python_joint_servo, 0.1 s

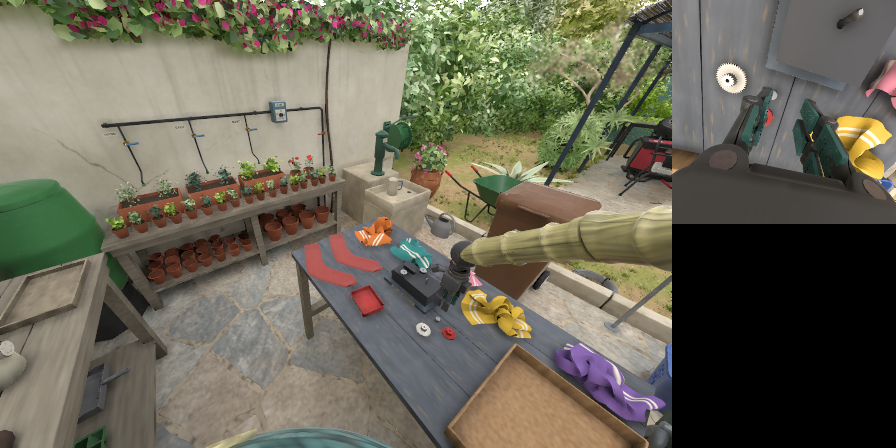R joints 112 0 34 84 132 44 -19, 794 63 102, -1 0 -100, 95 -30 -1, 39. Torso joints 743. Base. Camera 120 54 811, 65 51 -56, 62 -78 0
arm.servo_j([1.962, 0.000, 0.594, 1.458, 2.309, 0.776, -0.339])
arm.gripper.move(0.039)
torso.move(0.743)
base.move(0.000, 0.000, 0.000)

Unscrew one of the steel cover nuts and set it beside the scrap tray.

arm.servo_j([1.929, -0.047, 0.645, 1.302, 2.347, 0.880, -0.387])
arm.gripper.move(0.036)
